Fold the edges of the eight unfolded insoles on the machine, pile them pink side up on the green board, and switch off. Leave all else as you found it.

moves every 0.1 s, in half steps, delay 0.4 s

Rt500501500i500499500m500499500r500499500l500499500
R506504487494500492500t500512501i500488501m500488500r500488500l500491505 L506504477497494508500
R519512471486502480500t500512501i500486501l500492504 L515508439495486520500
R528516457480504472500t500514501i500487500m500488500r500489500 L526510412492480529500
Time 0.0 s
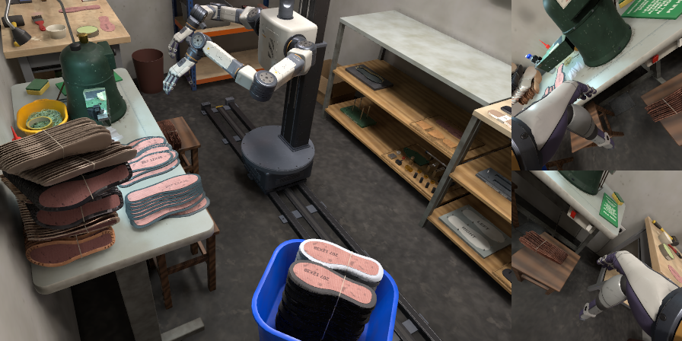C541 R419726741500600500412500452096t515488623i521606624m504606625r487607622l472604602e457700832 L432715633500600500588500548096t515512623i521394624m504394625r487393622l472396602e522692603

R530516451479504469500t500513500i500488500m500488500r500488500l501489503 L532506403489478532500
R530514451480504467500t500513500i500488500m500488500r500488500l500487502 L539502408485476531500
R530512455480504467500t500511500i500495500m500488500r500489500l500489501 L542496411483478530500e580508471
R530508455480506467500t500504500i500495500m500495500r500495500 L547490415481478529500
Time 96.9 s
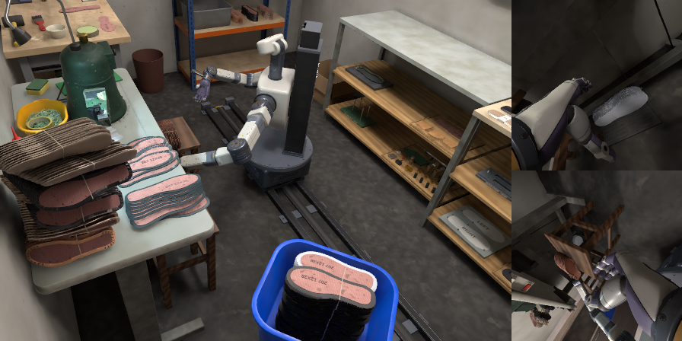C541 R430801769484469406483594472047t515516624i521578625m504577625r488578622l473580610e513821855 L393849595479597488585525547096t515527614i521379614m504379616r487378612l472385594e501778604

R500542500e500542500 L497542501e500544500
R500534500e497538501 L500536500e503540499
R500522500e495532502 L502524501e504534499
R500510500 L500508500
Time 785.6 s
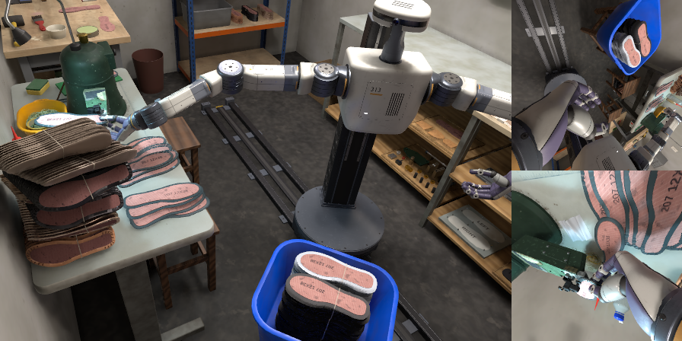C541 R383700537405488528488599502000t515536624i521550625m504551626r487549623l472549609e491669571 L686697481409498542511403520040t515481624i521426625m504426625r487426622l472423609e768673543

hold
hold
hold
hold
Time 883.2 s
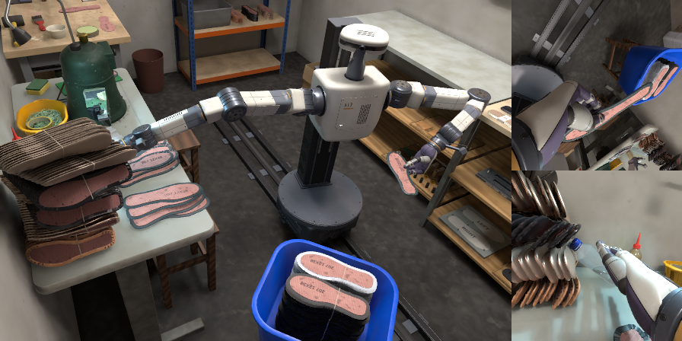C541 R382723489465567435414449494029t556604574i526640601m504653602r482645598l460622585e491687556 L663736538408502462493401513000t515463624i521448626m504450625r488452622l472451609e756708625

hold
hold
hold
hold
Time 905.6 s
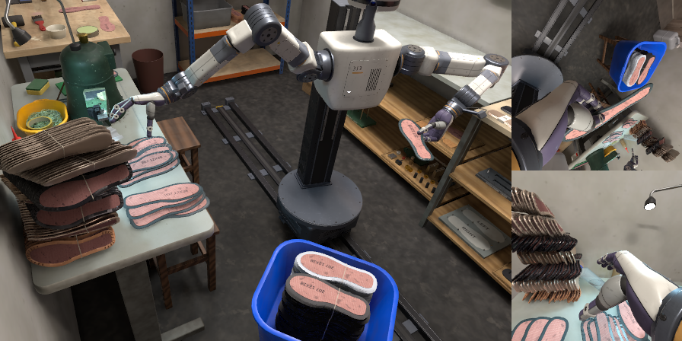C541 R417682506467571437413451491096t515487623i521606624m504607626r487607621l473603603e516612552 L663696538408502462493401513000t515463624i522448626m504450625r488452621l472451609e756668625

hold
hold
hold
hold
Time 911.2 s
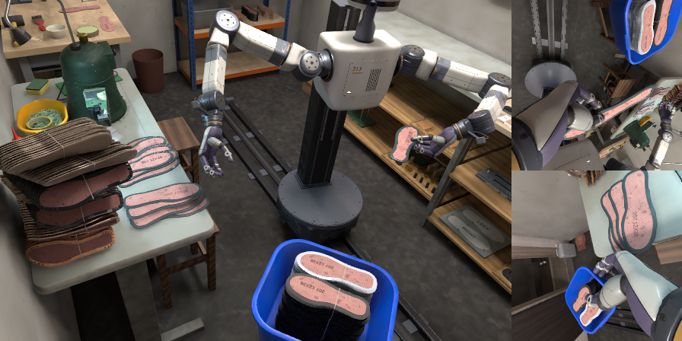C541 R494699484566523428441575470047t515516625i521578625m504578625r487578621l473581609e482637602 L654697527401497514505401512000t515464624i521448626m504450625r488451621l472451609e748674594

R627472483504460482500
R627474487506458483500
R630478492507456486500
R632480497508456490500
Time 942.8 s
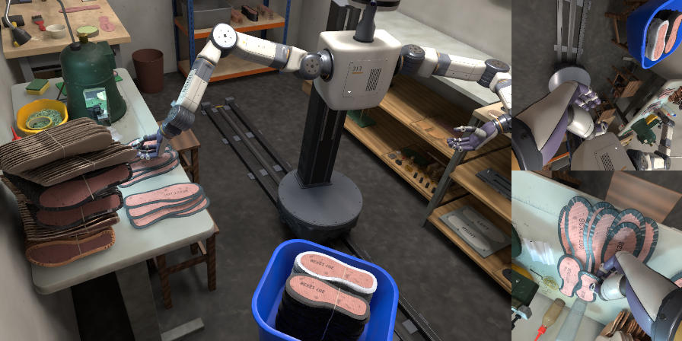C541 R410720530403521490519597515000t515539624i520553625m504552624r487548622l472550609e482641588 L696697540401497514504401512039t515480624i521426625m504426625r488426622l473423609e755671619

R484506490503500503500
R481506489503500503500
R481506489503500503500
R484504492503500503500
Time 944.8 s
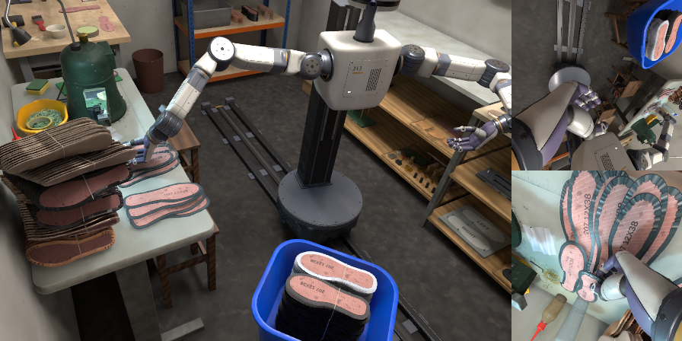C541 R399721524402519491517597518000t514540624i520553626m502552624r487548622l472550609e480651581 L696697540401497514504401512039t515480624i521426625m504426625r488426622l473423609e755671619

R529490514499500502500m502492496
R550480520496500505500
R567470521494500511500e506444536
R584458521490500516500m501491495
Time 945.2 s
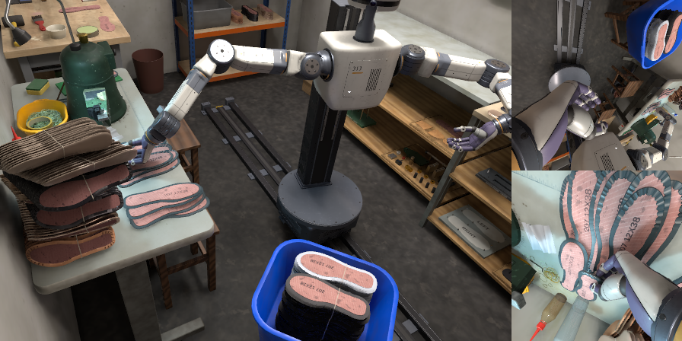C541 R398721523402519491517597518000t514540624i520553626m503552624r487548622l472550609e480652581 L696697540401497514504401512039t515480624i521426625m504426625r488426622l473423609e755671619

R594452522489500519500
R596448523488500521500
R591452519488502521500m500490494
R559468512493502514500
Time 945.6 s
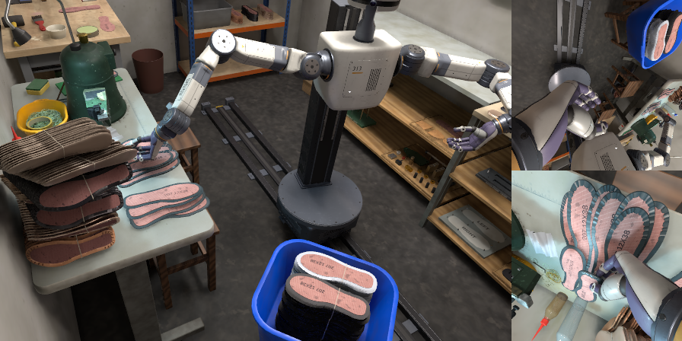C541 R407717526402515490514598516000t515540624i520553626m504553624r487548622l472550609e481644586 L696697540401497515504401512039t515480624i521426625m504426625r488426622l473423609e755671619

R524488504
R502500501499500502500m501492496
hold
hold
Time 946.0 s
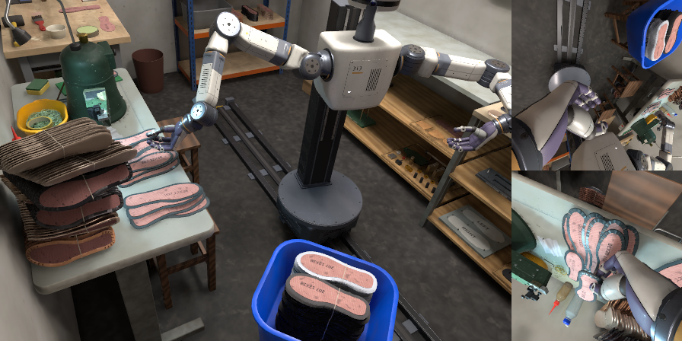C541 R426707531401501489500600509000t515540624i520553626m504552624r487548622l472550609e484632593 L696697540401497515505401512039t515480624i521426625m504426625r488426622l473423609e755671619

R500498500
hold
hold
hold
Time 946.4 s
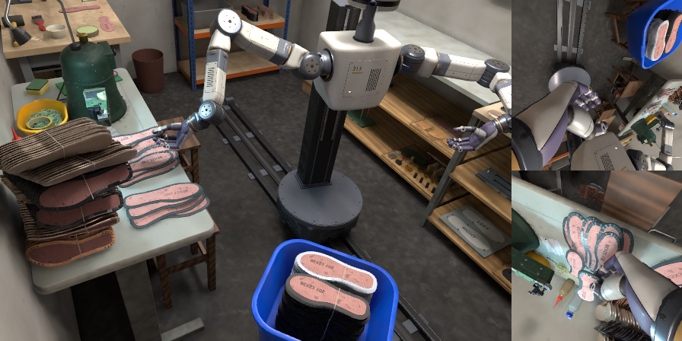C541 R429706532401498489497600507000t515540624i520553626m504552624r487548622l472550609e485631594 L696697540401497515504401512039t515480624i521426625m504426625r488426622l473423609e755671619

hold
hold
hold
hold
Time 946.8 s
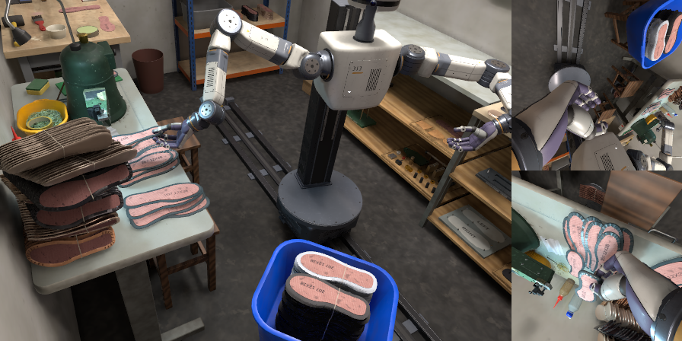C541 R429705532401498489497600507000t515540624i520553626m504553624r487548622l472550609e485631594 L696697540401497514504401512039t515480624i521426625m504426625r488426622l473423609e755671619

hold
R505500498500498500500
R535498485502480501500
R569494471502460501500
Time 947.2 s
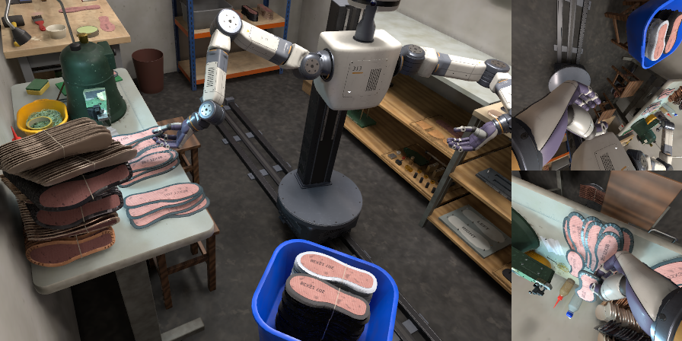C541 R429705532401498489497600507000t515540624i520553626m504553624r487548622l472550609e485631594 L696697540401497514504401512039t515480624i521426625m504426625r488426622l473423609e755671619

R590492466502450501500
R593492463502448501500
R597496460502446501500
R595496457502446501500
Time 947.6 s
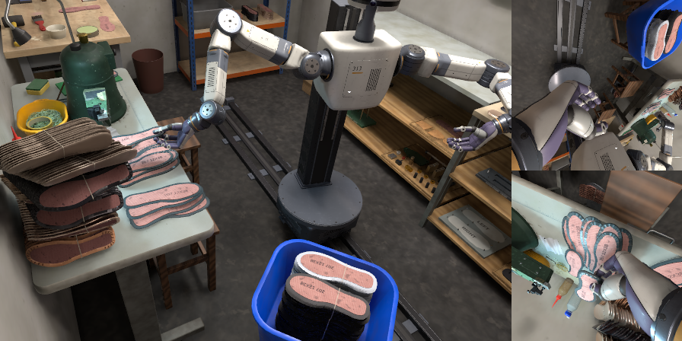C541 R433705529402498481496600508000t515540624i520553626m504553624r487548622l472550609e486629595 L696697540401497514504401512039t515480624i521426625m504426625r488426622l473423609e755671619

R597494460502448501500
R596492461503448503500
R598494462501446503500e506490508
R598494462501446503500
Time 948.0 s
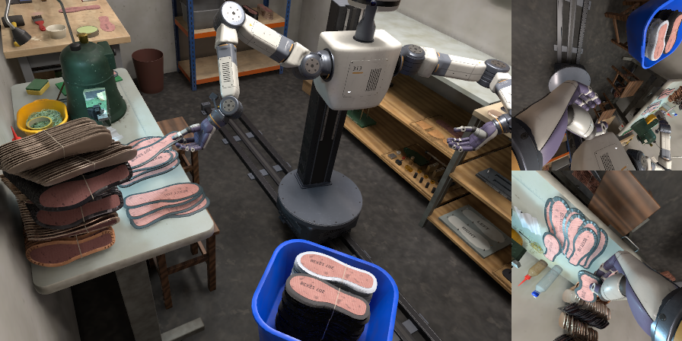C541 R453704520415498447494600507000t515540624i520553626m504553624r487548622l472550609e487625600 L696697540401497515504401512039t515480624i521426625m504426625r488426622l473423609e755671619

R599494465501446503500e499506516
R597494466501448503500e488524528
R593494471501448503500e482540534
R591494475501448503500e482542534
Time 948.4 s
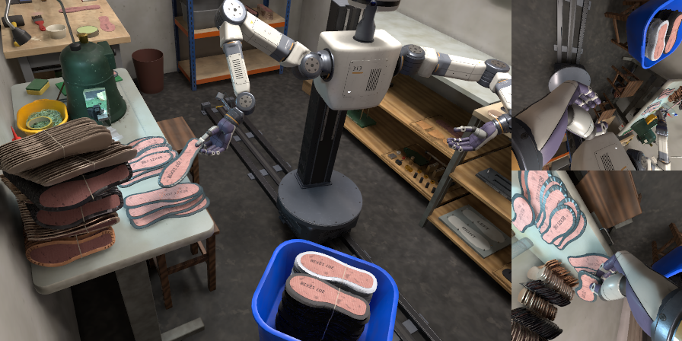C541 R473703511439498420490599505000t515540624i520553626m504553624r487548622l472550609e488623602 L696697540401497515504401512039t515480624i521426625m504426625r488426622l473423609e755671619

R591494477499446502500e486534527
R585496481499450502500e490526518
R555496489500466500500e496514511
R523498495e498506506
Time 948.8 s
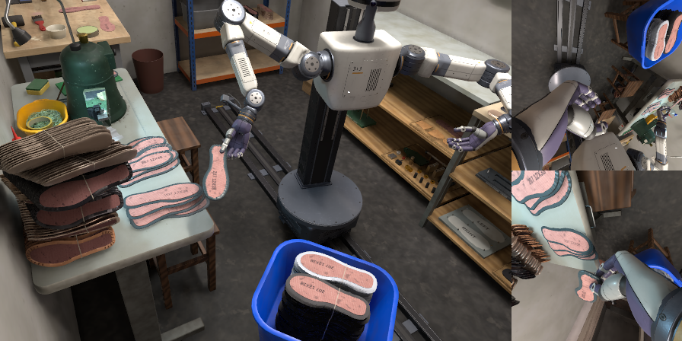C541 R491702505467498406487599503000t515540624i520553626m504553624r487548622l472550609e487628606 L696697540401497515505401512039t515480624i521426625m504426625r488426622l473423609e755671619

Re501500503
hold
hold
hold
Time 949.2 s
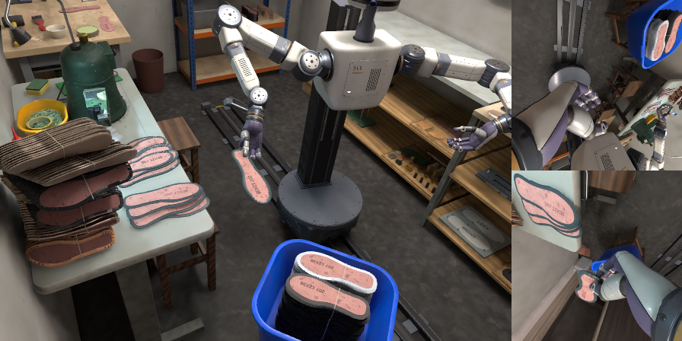C541 R508701501499498400486599498000t515540624i520553626m504553624r487548622l472550609e484633610 L696697540401497514504401512039t515480624i521426625m504426625r488426622l473423609e755671619

B499500499
B497500494
B493498485
B487496474
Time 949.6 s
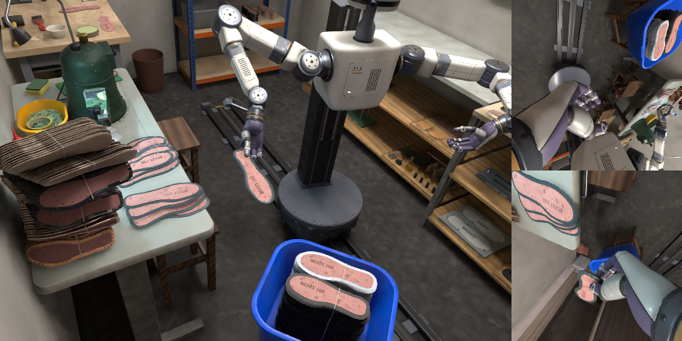C541 R509701501500498400486599498000t515540624i520553626m504553624r487548622l472550609e484633610 L696697540401497514504401512039t515480624i521426625m504426625r488426622l473423609e755671619

R497502501500500500500 B481496464
R497500503 B477494455
B473491447
B469489439
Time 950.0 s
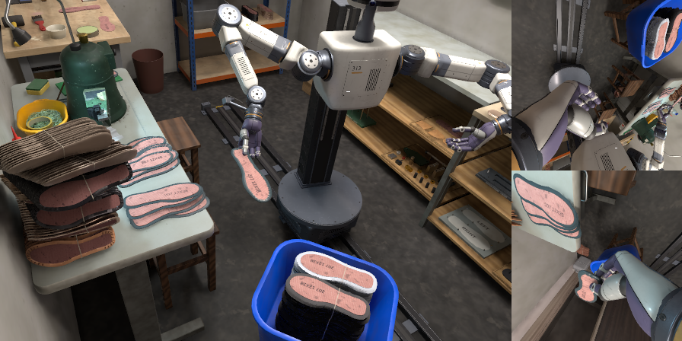C541 R506700504498498400486599499000t515540624i520553626m504553624r487548622l472550609e483633614 L694697539401497516505401512039t515480624i521426625m504426625r488426622l473423609e755671618

B466487434
B463484428
B462480423
B460477419
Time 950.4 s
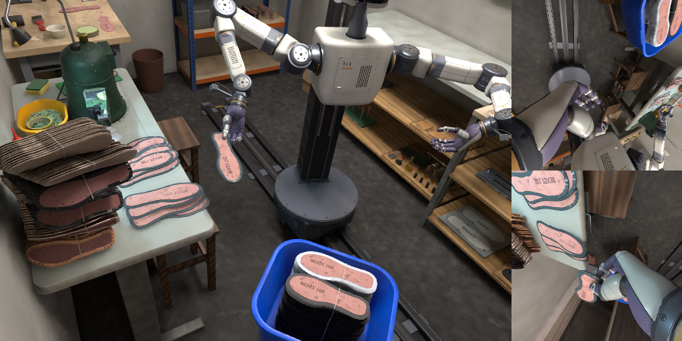C541 R482701531483499401486599501000t515540624i520553626m504553624r487548622l472550609e476633648 L674697538405497531507401511039t515480624i521426625m504426625r488426622l473423609e744671605

B461475418
B462471418
B464469417
B468469421
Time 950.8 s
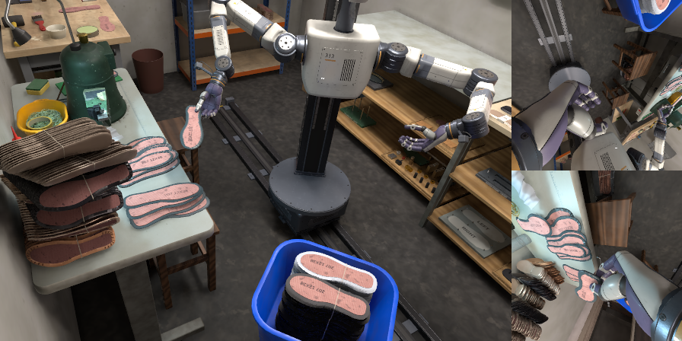C541 R457700570465498406486599503000t515540624i520553626m504553624r487548622l472550609e472633681 L646697541413497548509401510039t515480624i521426625m504426625r488426622l473423609e729671594

B472469423
B475469427
B478470433
B482472438
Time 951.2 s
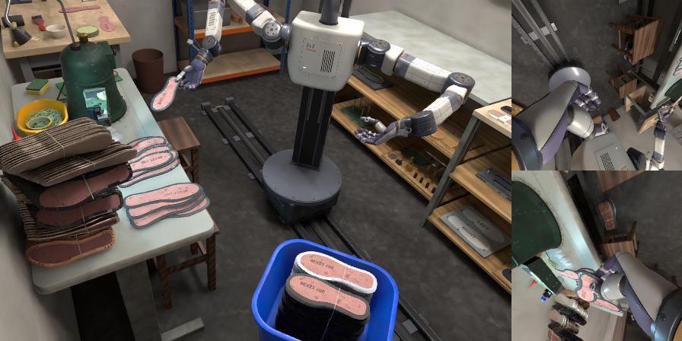C541 R431701625443498418488599507000t515540624i520553626m504553624r487548622l472550609e473633728 L607697551427497568510401507039t515480624i521426625m504426625r488426622l473423609e701671582

B486475445
B489479454
B491482463
B494487472
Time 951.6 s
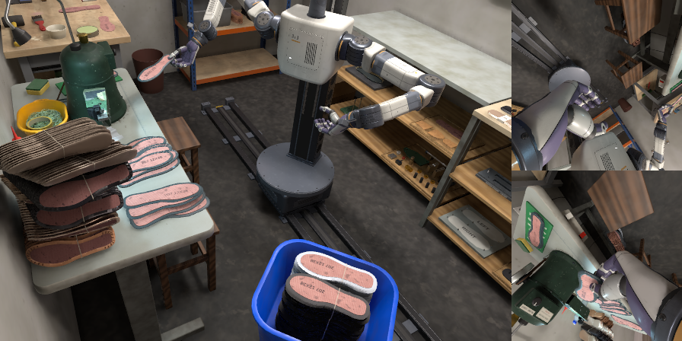C541 R415701681426498433490599509000t515540624i520553626m504553624r487548622l472550609e481633775 L569697567445497584512401505039t515480624i521426625m504426625r488426622l473423609e664671575

B497492482
hold
hold
hold
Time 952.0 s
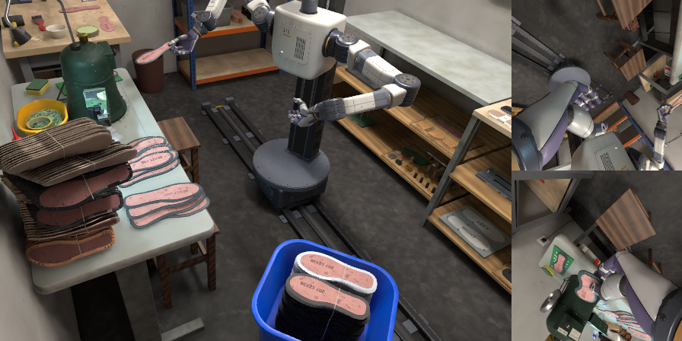C541 R411701708418498443491599510000t515540624i520553626m504553624r487548622l472550609e487633790 L550697577455497589512401503039t515480624i521426625m504426625r488426622l473423609e649671573

hold
hold
hold
hold
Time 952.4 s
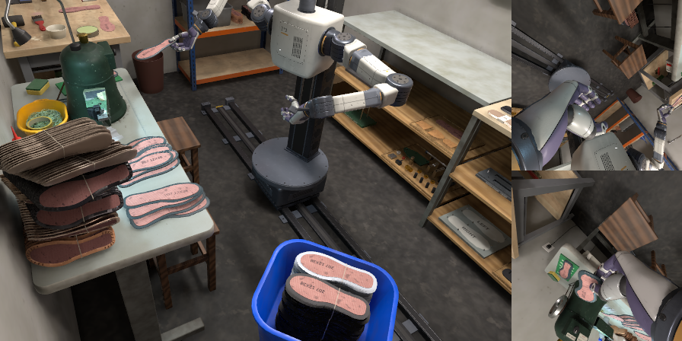C541 R410701715416498445491599511000t515540624i520553626m504553624r487548622l472550609e488633795 L545697579458497591512401503039t515480624i521426625m504426625r488426622l473423609e644671573

hold
hold
hold
hold
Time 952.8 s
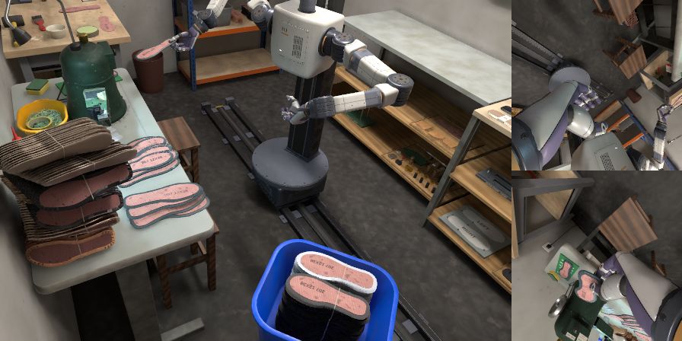C541 R410701715416498445491599511000t515540624i520553626m504553624r487548622l472550609e488633795 L545697579458497591512401503039t515480624i521426625m504426625r488426622l473423609e644671573

hold
hold
hold
hold
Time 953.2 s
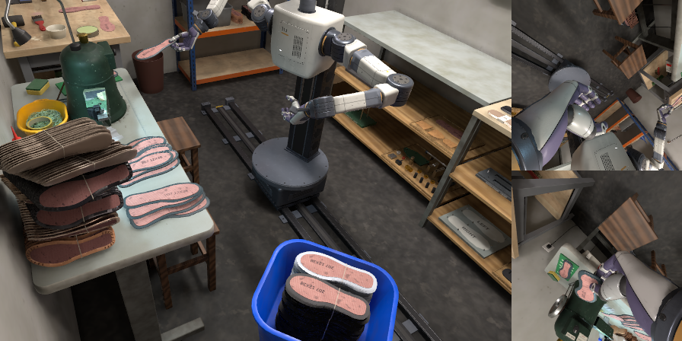C541 R410701715416498445491599511000t515540624i520553626m504553624r487548622l472550609e488633795 L545697580458497591512401503039t515480624i521426625m504426625r488426622l473423609e644671573

hold
hold
hold
Ri500481491m500493496
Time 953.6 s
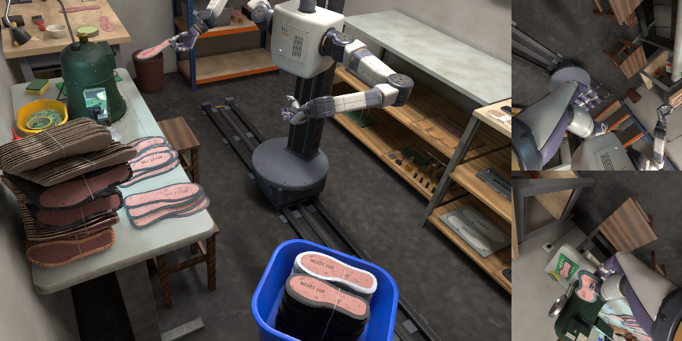C541 R410701715416498445491599511000t515540624i520553626m504553624r487548622l472550609e488633795 L545697579458497591512401503039t515480624i521426625m504426625r488426622l473423609e644671573

hold
hold
Rm501494497
hold
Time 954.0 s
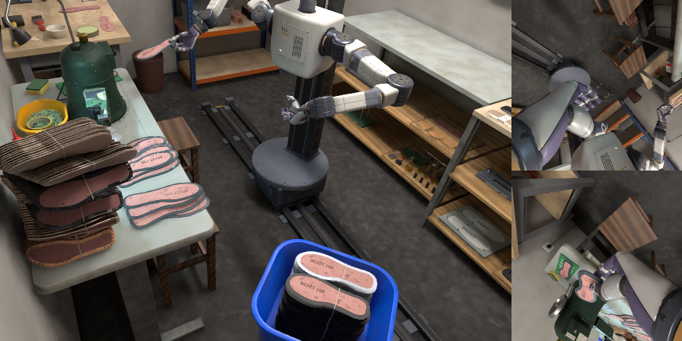C541 R410701715416498445491599511000t515540624i520553626m504553624r487548622l472550609e488633795 L545697579458497591512401503039t515480624i521426625m504426625r488426622l473423609e644671573

hold
hold
hold
hold
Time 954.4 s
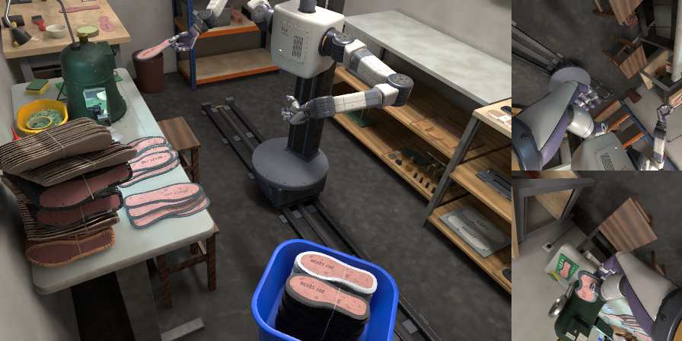C541 R410701715416498445491599511000t514540624i520553626m503553624r487548622l472550609e488633795 L545697579458497591512401503039t515480624i521426625m504426625r488426622l473423609e644671573

hold
hold
hold
hold
